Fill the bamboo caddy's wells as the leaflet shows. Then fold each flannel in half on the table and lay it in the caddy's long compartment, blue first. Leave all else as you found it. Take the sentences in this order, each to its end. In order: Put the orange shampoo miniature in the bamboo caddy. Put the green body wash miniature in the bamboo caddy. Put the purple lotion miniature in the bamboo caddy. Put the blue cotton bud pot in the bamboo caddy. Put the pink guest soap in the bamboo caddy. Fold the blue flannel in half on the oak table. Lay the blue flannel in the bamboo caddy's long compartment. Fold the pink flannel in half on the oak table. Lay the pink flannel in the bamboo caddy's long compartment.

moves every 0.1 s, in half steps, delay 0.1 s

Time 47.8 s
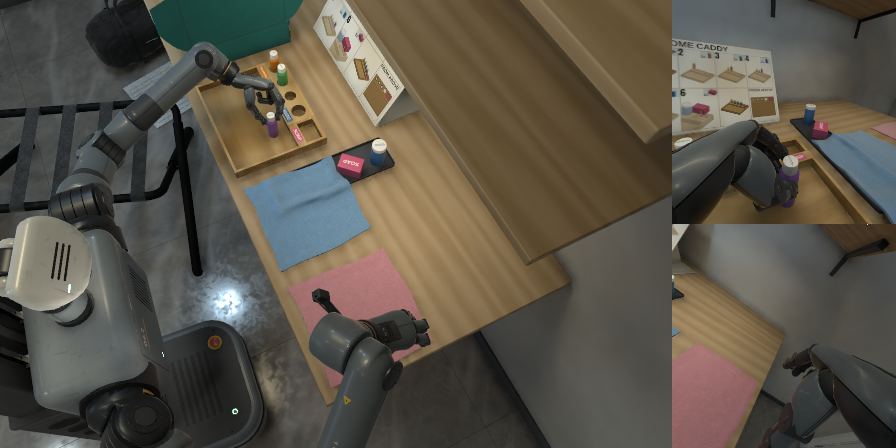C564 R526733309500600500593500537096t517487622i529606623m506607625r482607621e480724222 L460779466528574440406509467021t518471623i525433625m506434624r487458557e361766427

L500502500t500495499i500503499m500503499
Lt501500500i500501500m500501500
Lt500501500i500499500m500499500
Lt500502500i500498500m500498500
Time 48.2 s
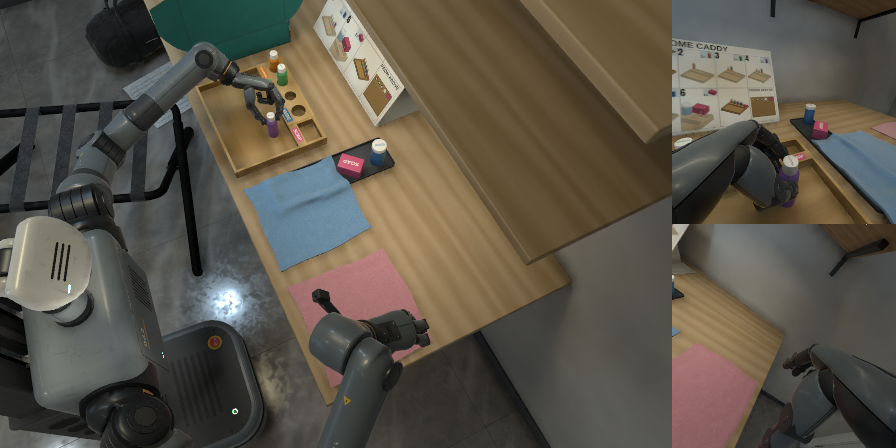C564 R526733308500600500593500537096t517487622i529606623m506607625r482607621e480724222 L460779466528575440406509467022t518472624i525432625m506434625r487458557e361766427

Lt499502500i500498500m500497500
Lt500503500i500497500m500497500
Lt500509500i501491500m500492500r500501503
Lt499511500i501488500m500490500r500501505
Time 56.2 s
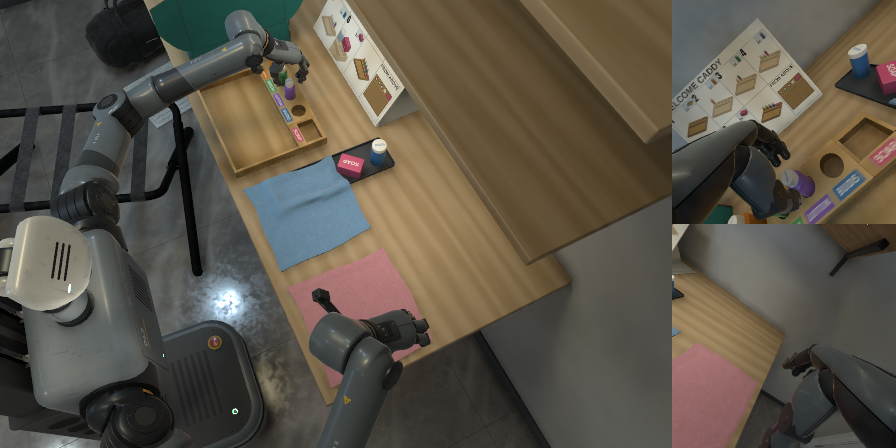C564 R526733309500600500593500537096t517487622i529606623m506607625r482607621e480724222 L474768492497600502408498462053t517488623i527419625m506418625r487460562e379742440

L568482440500480500500r500500504
L581504429500476500500
L581508429500476500500
L579508429500478498500
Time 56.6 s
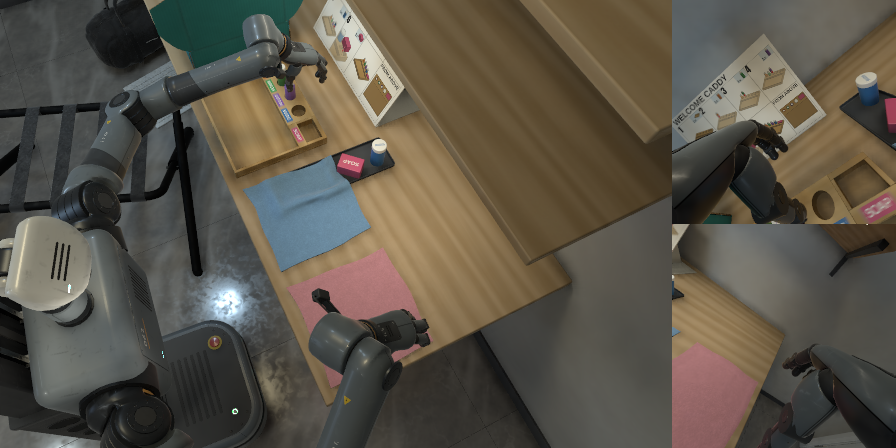C564 R526733309500600500593500537096t517487622i529606623m506607625r482607621e480724222 L491764478497600501416498446071t516497623i528409625m506409625r487460566e390744439

L579508427500478498500
L579508429500476498500
L581508427500476498500
L581510427500478498500
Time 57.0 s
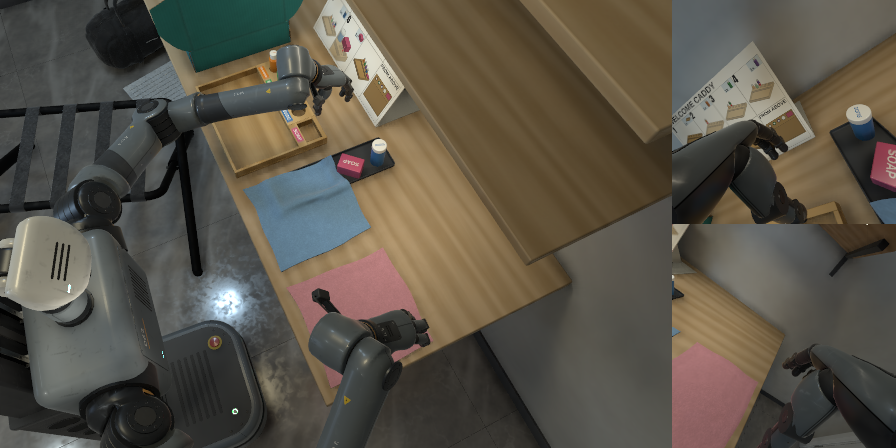C564 R526733309500600500593500537096t517487622i529606623m506607625r482607621e480724222 L506766464498600500425499434071t516497623i528409625m506409625r487460566e406747434

L579510427500478500500
L577508428500478500500
L570508434500480498500
L557508447500484498500
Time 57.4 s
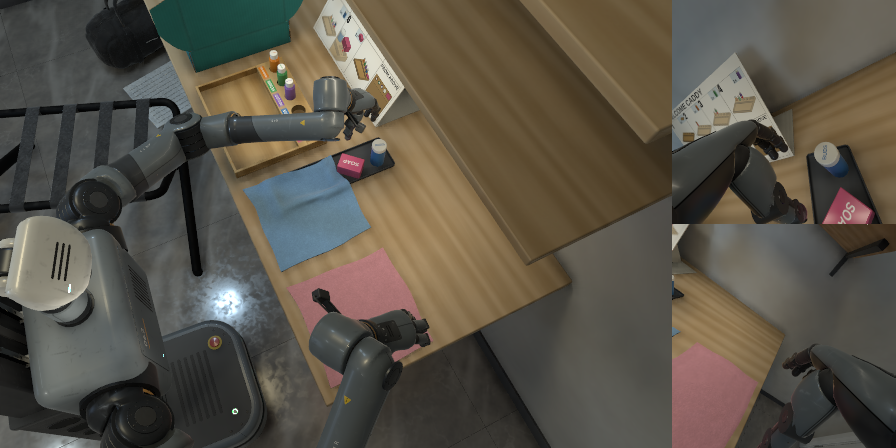C564 R526733309500600500593500537096t517487622i529606623m506607625r482607621e480724222 L523768449499600500438499422071t516497623i528409625m506409625r487460566e424747424

L542504462500488498500e541490469
L520502480502494498500e521490488
hold
L498500500500500500500
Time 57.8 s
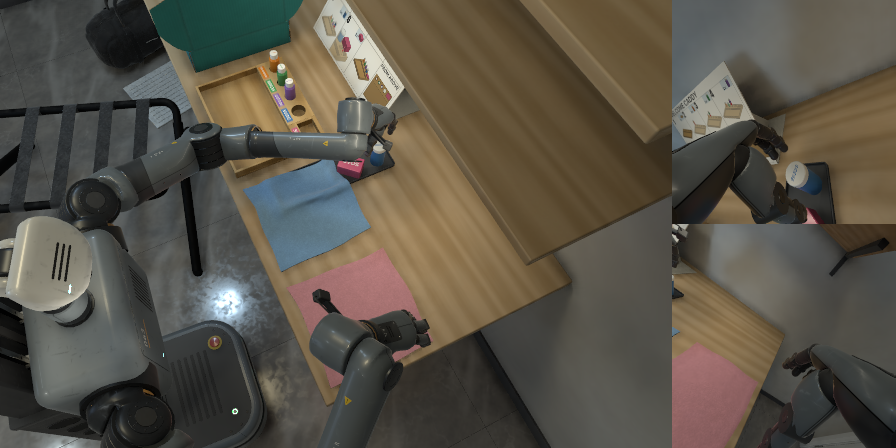C564 R526733308500600500593500537096t517487622i529606623m506607625r482607621e480724222 L531769442500600500444500417071t516497623i528409625m506409625r487460566e429746420

hold
L502502500t500496500i500503500m500503500
L507514507t500490500i499508500m500508500
L513526511t500487500i499512500m500512500
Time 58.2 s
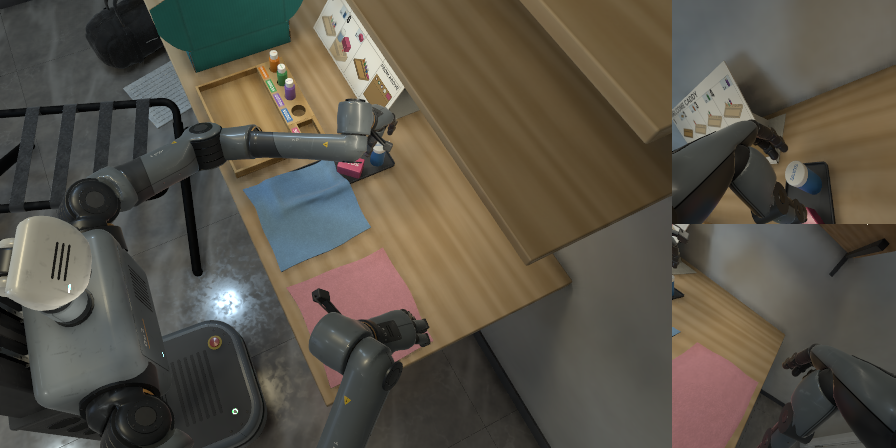C564 R526733308500600500593500537096t517487622i529606623m506607625r482607621e480724222 L531770443500600500444500417064t517493623i527413625m506413625r487460566e430746420

L509536507t500488500i499512500m500512500
L504540502t500489500i499512500m500512500
L500540500t500491500i499510500m500507500
L498534500t500493500i499505500m500506500
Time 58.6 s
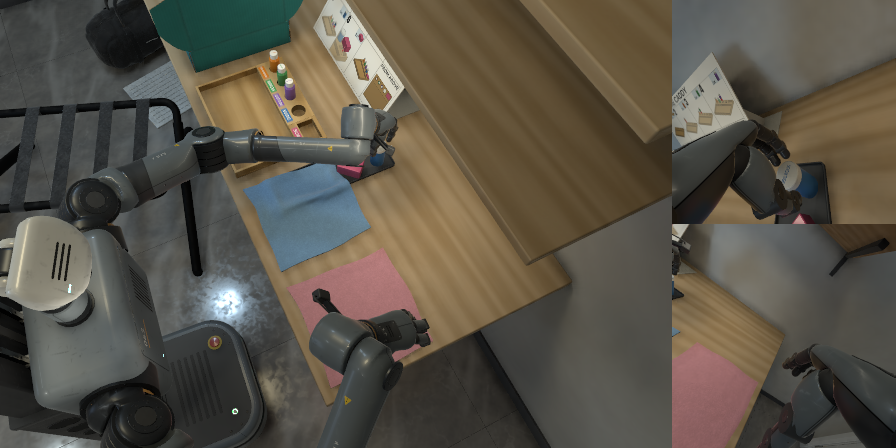C564 R526733309500600500593500537096t517487622i529606623m506607625r482607621e480724222 L533777444500600500444500417038t516481624i526426625m506426625r487460566e430749418

L498520500t500498500i500503500m500504500
Lt501500499m500502499
Lt501496499i500504499m500503498r500499498
Lt501492498i500505499m500504498r500500497
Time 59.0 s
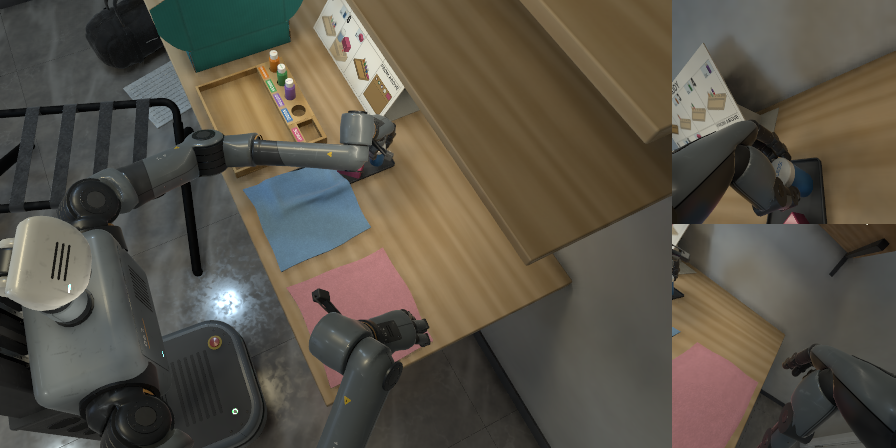C564 R526733309500600500593500537096t517487622i529606623m506607625r482607621e480724222 L533781444500600500444500417033t517479623i526430625m506429625r487460566e430750418

hold
Lt500490498i500505499m500505499r500500497
Lt500491499r500500497
Lr500500497
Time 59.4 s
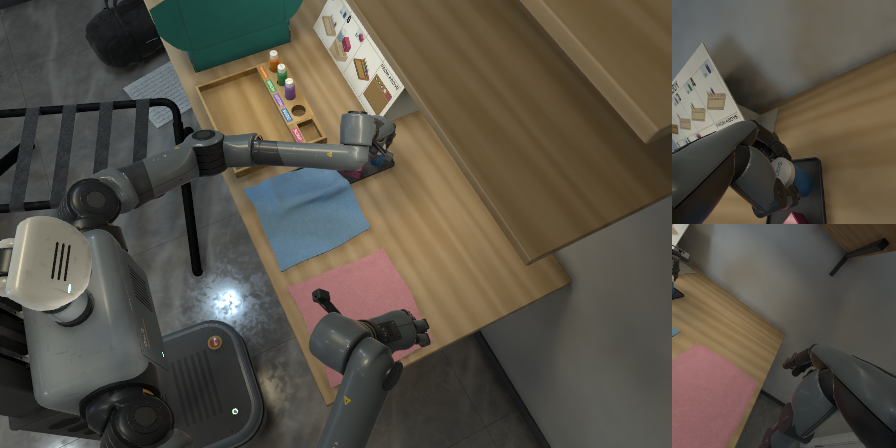C564 R526733309500600500593500537096t517487622i529606623m506607625r482607621e480724222 L533781444500600500444500417031t517478623i526430625m506429624r487460562e430750418

Lr500500497
hold
L500496500r500499497
L500480500
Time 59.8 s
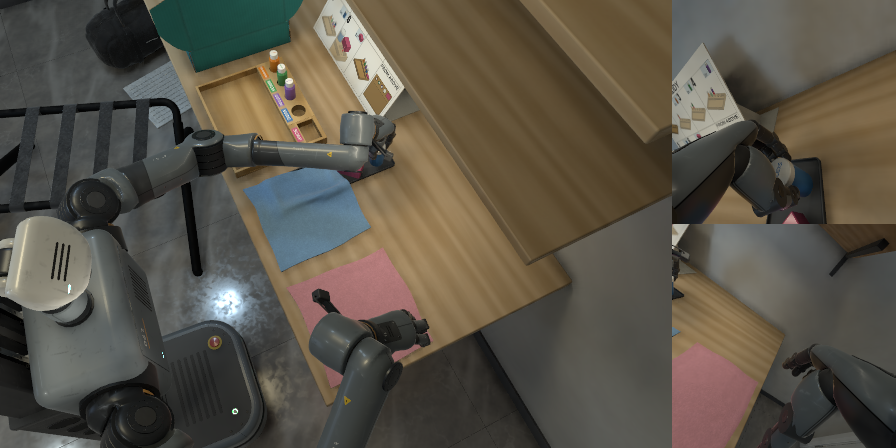C564 R526733309500600500593500537096t517487622i529606623m506607625r482607621e480724222 L533781444500600500444500417031t517478623i526430625m506429624r487460559e430750418

L496460504
L474450518500508500500m500505499r500499499
L451454536500518500500
L431472550498524500500
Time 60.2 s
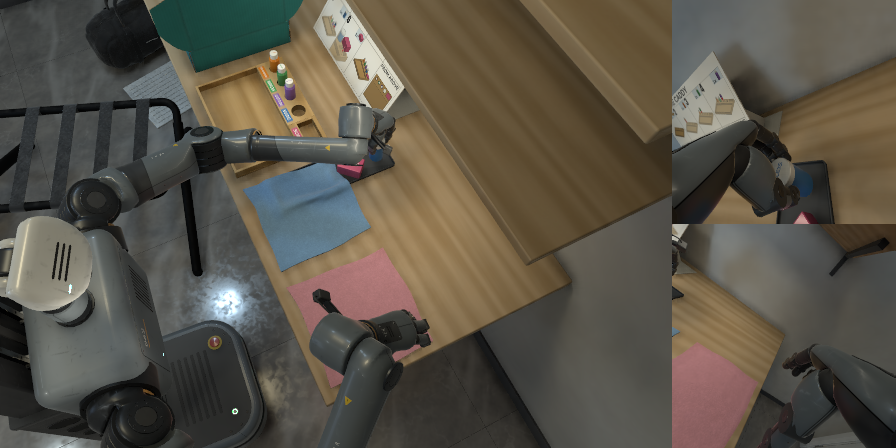C564 R526733308500600500593500537096t517487622i529606623m506607625r482607621e480724222 L529773446500600500440500420031t517478623i526430625m506429624r487458557e425748423

L419486557498528500500e411504556
L416494559500528500500e403500552
L416496559500528500500
L417496557498530500500
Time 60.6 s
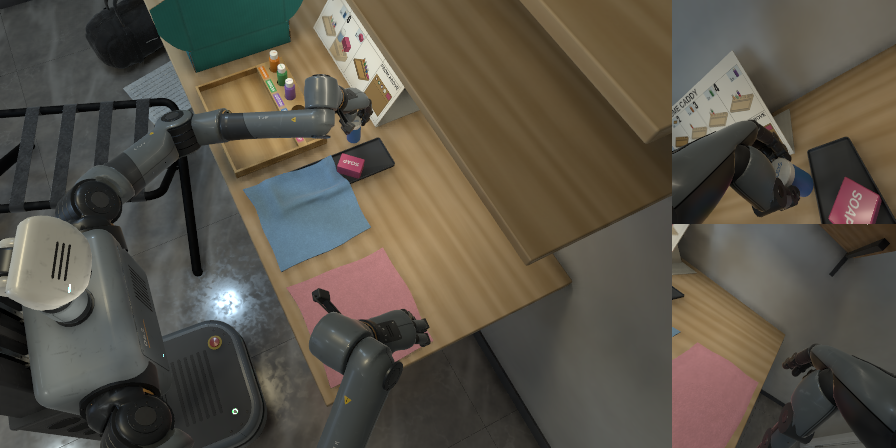C564 R526733309500600500593500537096t517487622i529606623m506607625r482607621e480724222 L509770459500600501423500436031t517478623i526431625m506429624r487458557e405749434

L414494559498530500500
L417494557500528500500
L417496557500528500500
L419500555498526500500
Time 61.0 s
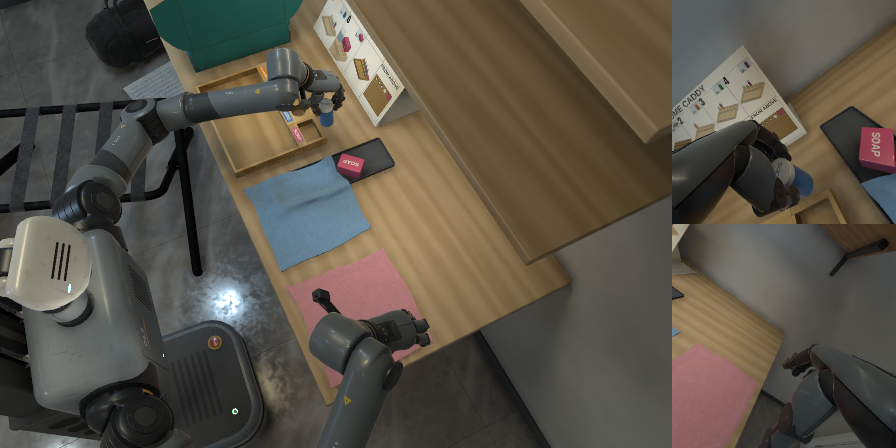C564 R526733309500600500593500537096t517487622i529606623m506607625r482607621e480724222 L493769470500600501412500452031t517478623i526431625m506429624r487458557e386746439

L425502550498524500500
L442508539500518500500
L461514527500512500500
L483512513
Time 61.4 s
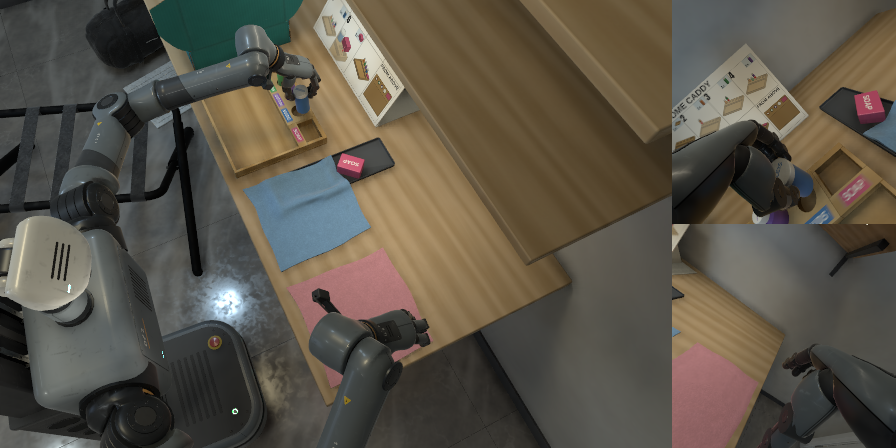C564 R526733309500600500593500537096t517487622i529606623m506607625r482607621e480724222 L479770479500600500406500467031t517478623i526431625m506429624r487458557e375744439

L496504504500502502500
hold
hold
L500504498500500504500
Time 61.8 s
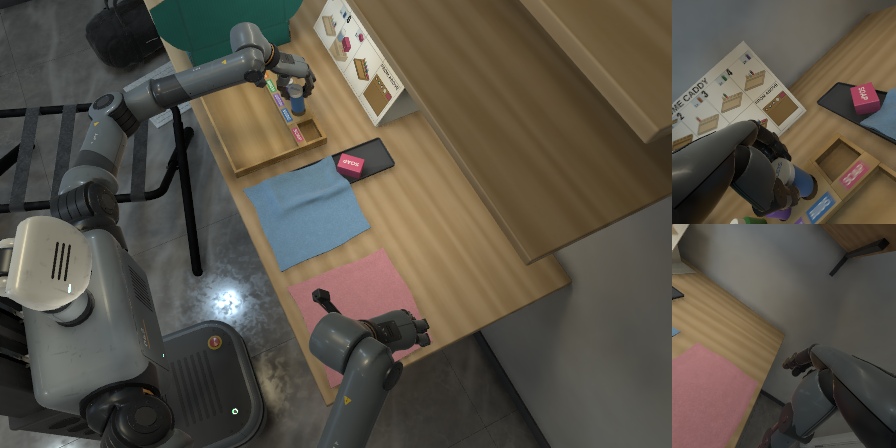C564 R526733309500600500593500537096t517487622i529606623m506607625r482607621e480724222 L478771480500600500405500469031t517478623i526431625m506429624r487458557e375744439

L502510498499500506500
L502510498497500508500
L502510498497500508500
L504512500
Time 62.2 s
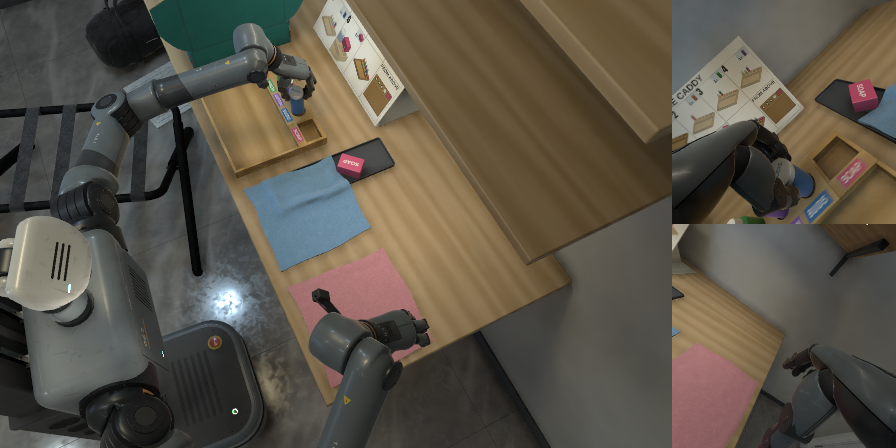C564 R526733309500600500593500537096t517487622i529606623m506607625r482607621e480724222 L478773480495600499405495469031t517478623i526431625m506429624r487458557e378744439

L504514504
L500526502
L498534500
L498524500
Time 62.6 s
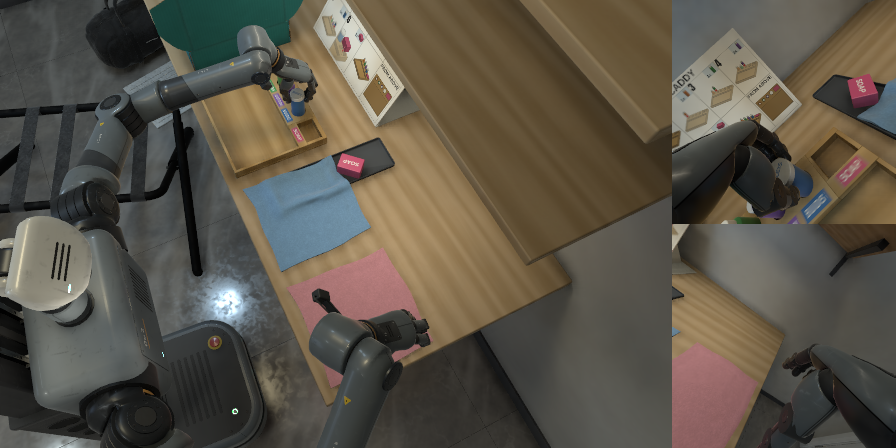C564 R526733309500600500593500537096t517487622i529606623m506607625r482607621e480724222 L478778480494600498405494469031t517478623i526430625m506429624r487458557e378746439

hold
hold
hold
hold
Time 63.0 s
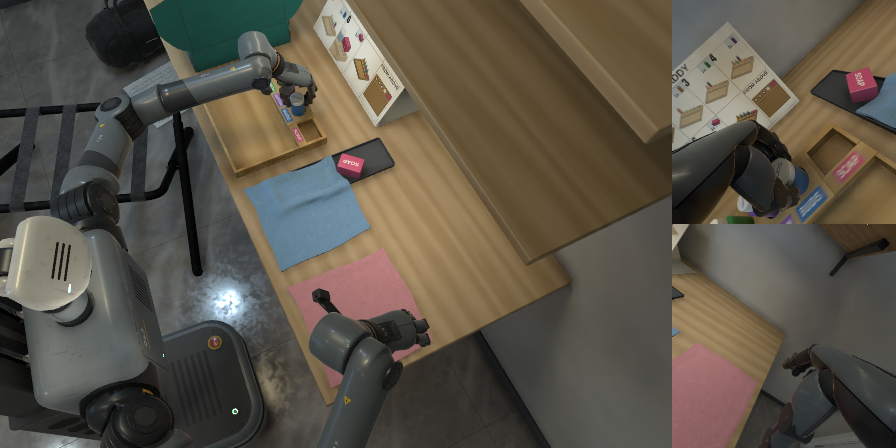C564 R526733309500600500593500537096t517487622i529606623m506607625r482607621e480724222 L478780480494600499405494469031t517478623i526430625m506429624r487458557e378747438

L500502500t500493498i500504499m500503499r500499500
Lt500498500i500501500m500501500r500499500
Lt500501500i500499500m500499500r500501500
Lt500501500i500498500m500499500r500501500
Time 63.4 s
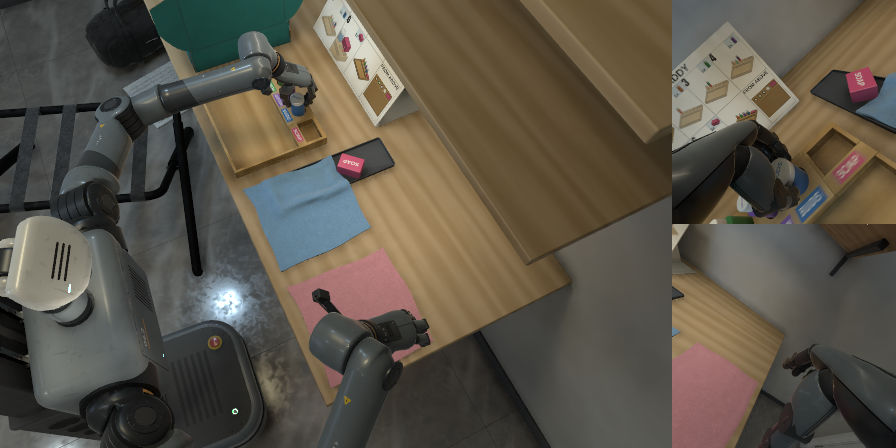C564 R526733309500600500593500537096t517487622i529606623m506607625r482607621e480724222 L478780480494600499405494469033t516479623i526430625m506429625r486457557e378747438

Lt500502500i500498500m500498500
L500498500t500502500i500498500m500497500
L500478498t500505500i501494500m500494500r500500502
L502456496500498500500t500510500i501489500m500490500r500501505
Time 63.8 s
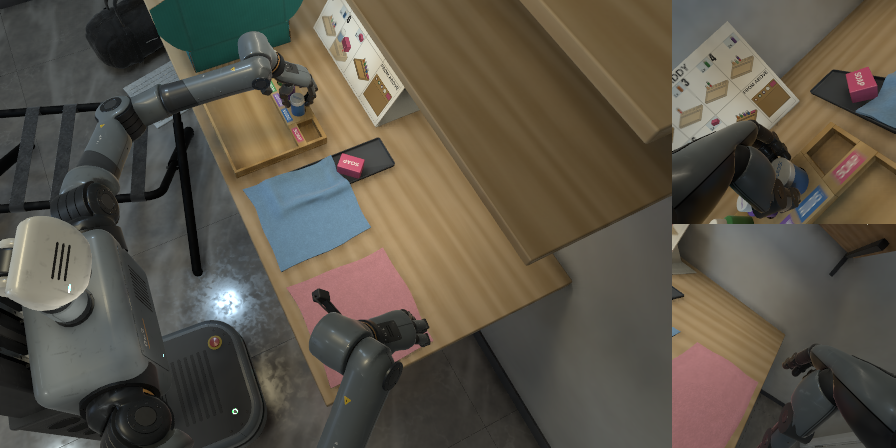C564 R526733309500600500593500537096t517487622i529606623m506607625r482607621e480724222 L478779480494600498405494469037t516481623i526427625m506426625r487458557e378746439

L514446483500490500500t500515500i501485500m500486500r500501505
L527452468502480500500t500516500i502484500m500484500r500501506
L536476455502472498500r500501505
L543502446502468498500
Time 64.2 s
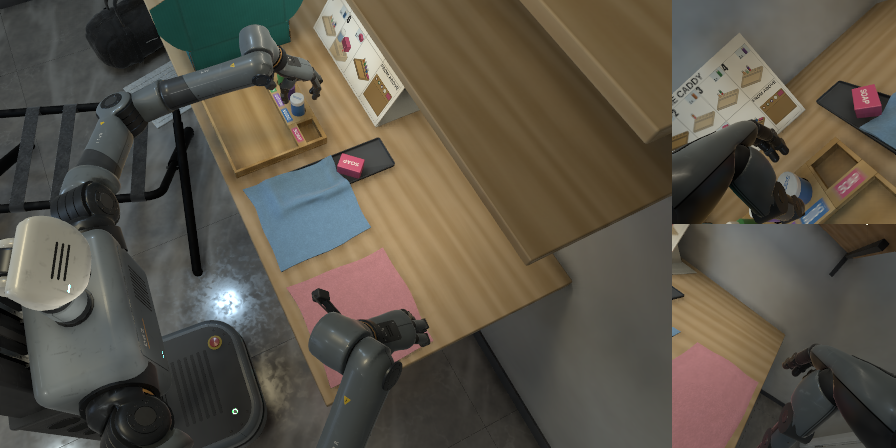C564 R526733309500600500593500537096t517487622i529606623m506607625r482607621e480724222 L482769475494600499409494459071t516497624i528410625m506409625r487460563e381744439

L547514444502466498500i500498500r500500502
L547516442500464498500
L547516442500464498500
L545516442502466500500
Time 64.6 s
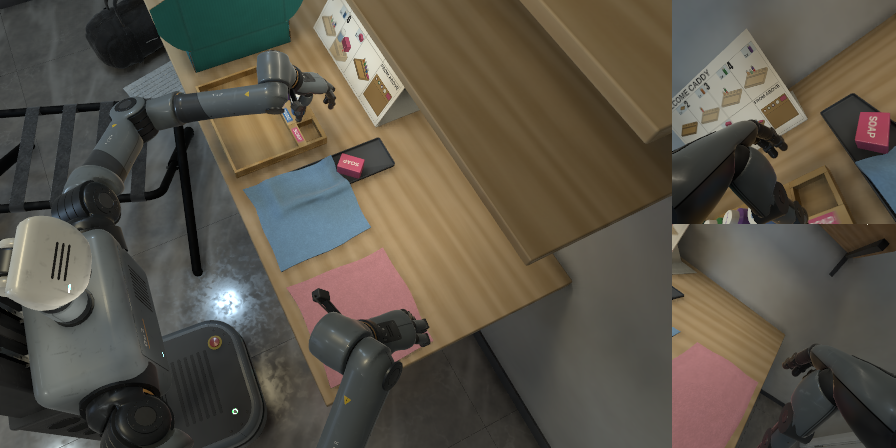C564 R526733309500600500593500537096t517487622i529606623m506607625r482607621e480724222 L492772463497600498423496436078t516500623i528406625m506406625r487460566e390749437

L545516442502466500500
L545516442502466498500e560514481
L545516442502466498500
L545516442502464498500
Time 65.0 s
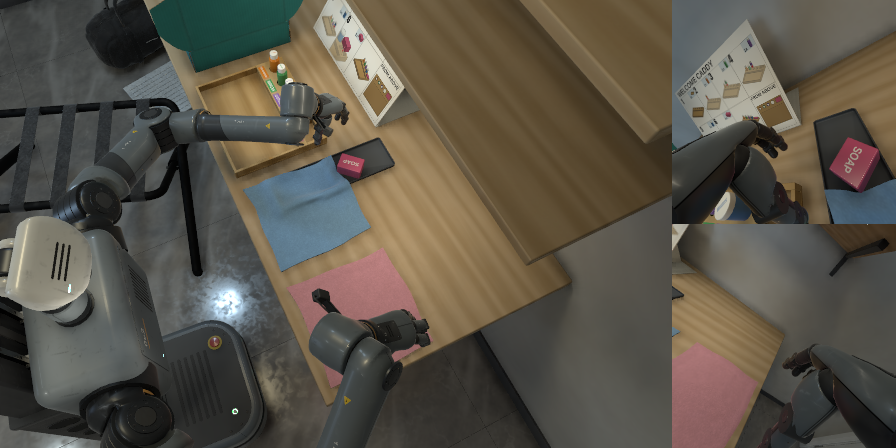C564 R526733309500600500593500537096t517487622i529606623m506607625r482607621e480724222 L502776451498600499443498418078t516501623i528406625m506406625r487460566e403753433

L543516444502466498500
L541514445502468500500
L532512457500476500500
L523508468500482498500
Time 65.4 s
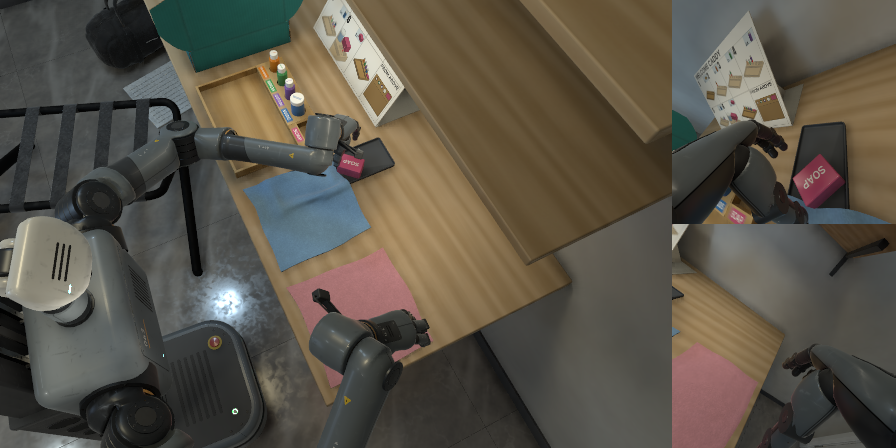C564 R526733309500600500593500537096t517487622i529606623m506607625r482607621e480724222 L512779439499600500465499406078t516501623i528406625m506406625r487460566e417755425

L512504483
L502500496500498500500
L500500502
hold
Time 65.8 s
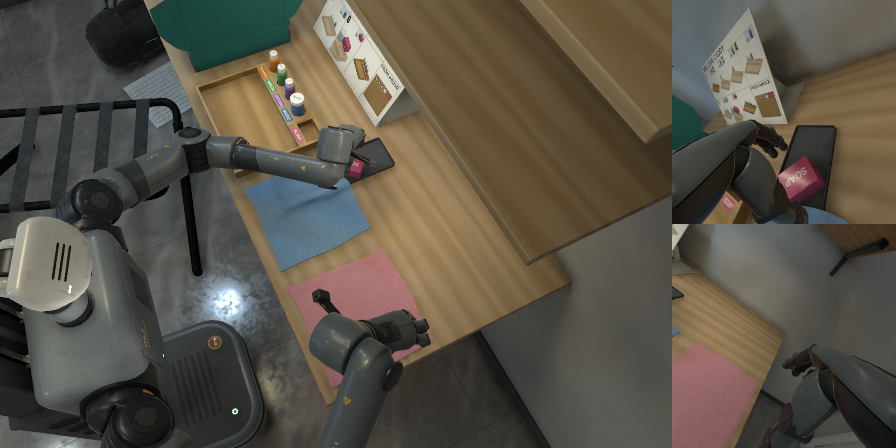C564 R526733309500600500593500537096t517487622i529606623m506607625r482607621e480724222 L514780436500600500471500404078t516500623i528406625m506406625r487460566e420755423

L500502500t501497500i500502500m500503500
L502514504t501491500i499508500m500508500
L503528506t500487500i499511500m500512500
L502534504t500488500i499511500m500512500
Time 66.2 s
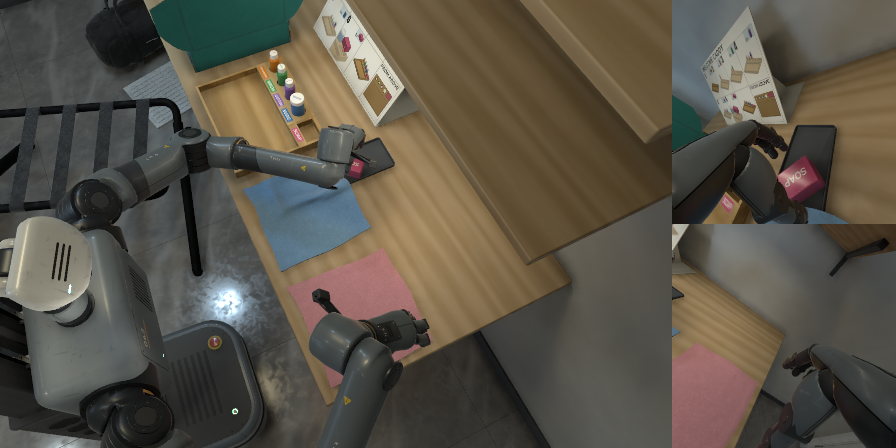C564 R526733308500600500593500537096t517487622i529606623m506607625r482607621e480724222 L514782437500600500471500404067t517495624i527411625m506411625r487460566e419756423

L500532502t500489500i499511500m500512500
L500520500t500499500i500501500m500501500
Lt500495500i500502500m500502500r500500499
Lt500499500i500504500m500504500r500500501
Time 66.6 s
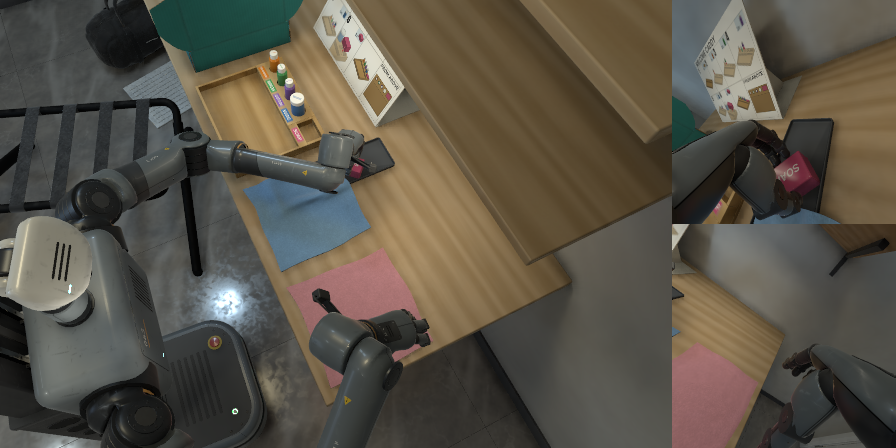C564 R526733309500600500593500537096t517487622i529606623m506607625r482607621e480724222 L515787437500600499470499404048t517485624i527421625m506421625r487460566e419758423

Lt500496500
Lt500501500i500501500m500501500r500500501
Lt500496499i500500499m500501499r500500499
Lt500492499i500502499m500503499r500500497
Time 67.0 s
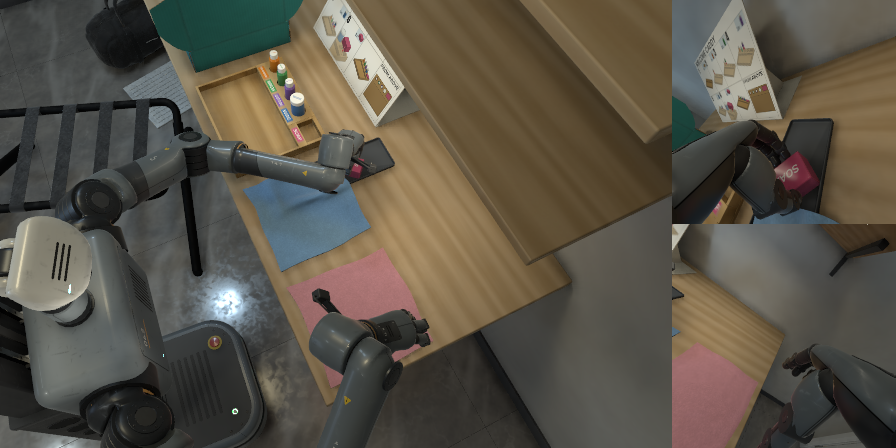C564 R526733309500600500593500537096t517487622i529606623m506607625r482607621e480724222 L515787437500600500470500404043t517483624i526424625m506424625r487460567e419758423

Lt501490499i500504500
Lt501492499i500504500m500504499r500500497
Lt501491499i500506500m500507499r500500497
Lr500500497
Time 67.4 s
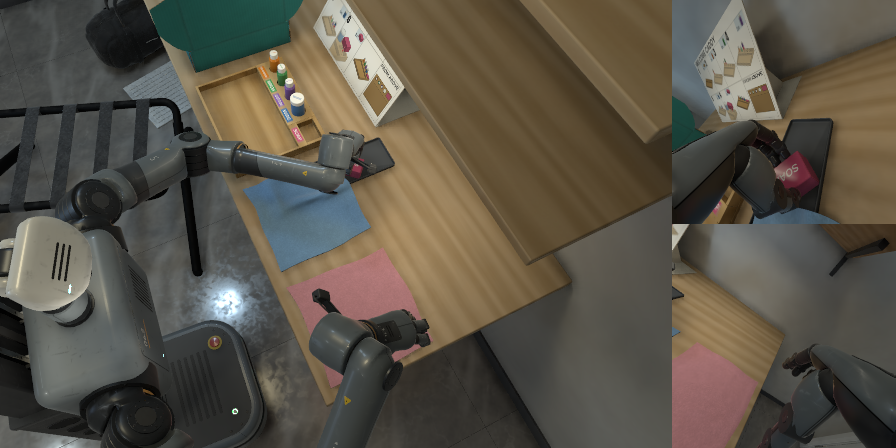C564 R526733309500600500593500537096t517487622i529606623m506607625r482607621e480724222 L515787437500600499470500404040t517481623i526424625m506424625r487460563e419758423

Lt501491499r500500497
L498496500r500500497
L498478500t500492499i500504499m500505499
L498458504500504500500t500492499m500504499r500499497e501480510
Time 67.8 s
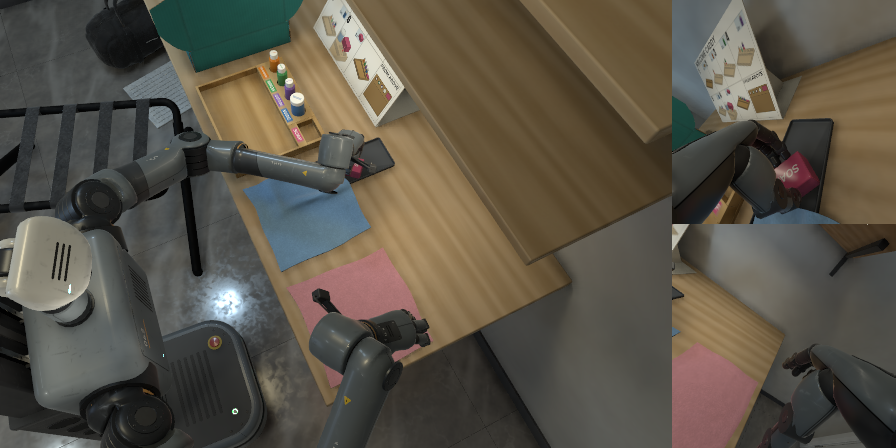C564 R526733309500600500593500537096t517487622i529606623m506607625r482607621e480724222 L514786437500600500470500404040t517481624i526425625m506425625r487460559e419758423

L487448515500514500500t500493499i500503499m500503499r500499498e482478522
L470454525500522500500t500494499i500502500r500499499e459484533
L461472535500530500500r500499500e443490537
L458486540500534500500t501493499i500503500e433492536
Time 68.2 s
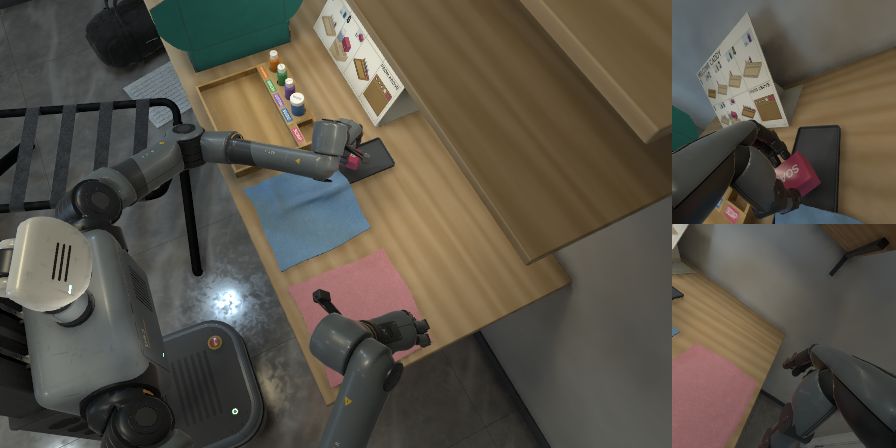C564 R526733308500600500593500537096t517487622i529606623m506607625r482607621e480724222 L510777441500600500459500409040t517482624i526425625m506425625r487459557e411754429

L458494542500534500500t501492499m500504499e429492532
L458494540500534498500
L456494540500536498500
L456494540500536500500t500493499
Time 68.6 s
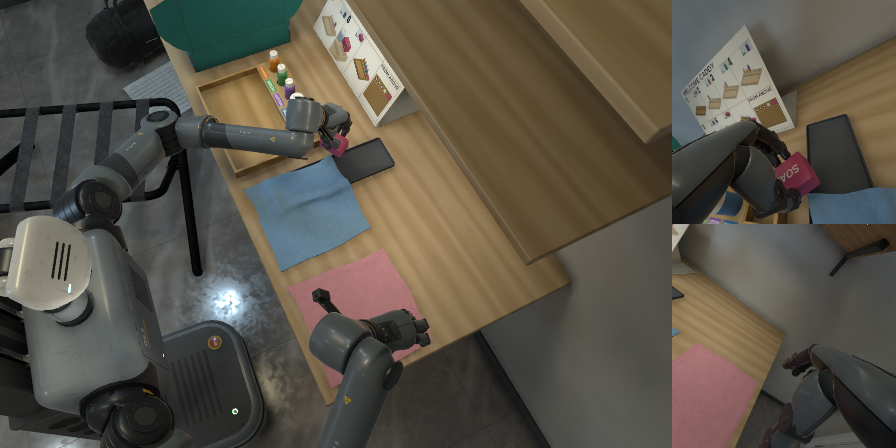C564 R526733309500600500593500537096t517487622i529606623m506607625r482607621e480724222 L501776450500600500436500423040t517481624i526425625m506425625r487458558e395752435

L456494542498534500500
L456494540498534500500
L458498538500532500500
L461500537500530500500
